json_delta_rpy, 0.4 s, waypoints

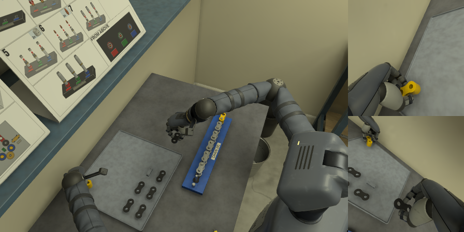R 549 -127 164, 0 0 -100, 97 24 0, 7, tips 15 31 124, 15 63 125, 6 45 62, -10 43 56, -22 42 51. L 749 217 32, 0 0 -100, -89 45 0, 8, tips 15 -30 124, 16 -61 125, 7 -44 71, -10 -41 63, -21 -39 57. Base. Camera 121 435 1056, 42 -53 -74, -78 -62 1

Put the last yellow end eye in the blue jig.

{"right": {"position": {"x": -11.5, "y": -89.6, "z": 1.0}, "rotation": {"roll": 0.1, "pitch": 0.0, "yaw": 0.5}, "grip": 0.00, "thumb": {"thumb_x": 1.3, "thumb_y": 8.3, "thumb_z": -2.4}, "index": {"index_x": 1.0, "index_y": -8.6, "index_z": -2.5}, "middle": {"middle_x": -0.1, "middle_y": 0.1, "middle_z": 0.0}, "ring": {"ring_x": -0.3, "ring_y": -0.5, "ring_z": -0.1}, "little": {"little_x": 0.4, "little_y": 0.0, "little_z": -0.1}}, "left": {"position": {"x": -27.3, "y": -23.1, "z": 80.5}, "rotation": {"roll": 0.2, "pitch": -0.1, "yaw": 3.7}, "grip": 0.00, "thumb": {"thumb_x": 0.9, "thumb_y": -8.5, "thumb_z": -2.0}, "index": {"index_x": 1.4, "index_y": 9.3, "index_z": -2.9}, "middle": {"middle_x": 0.0, "middle_y": -0.1, "middle_z": -5.1}, "ring": {"ring_x": 0.0, "ring_y": 0.0, "ring_z": -4.0}, "little": {"little_x": 0.1, "little_y": -0.3, "little_z": -2.6}}}
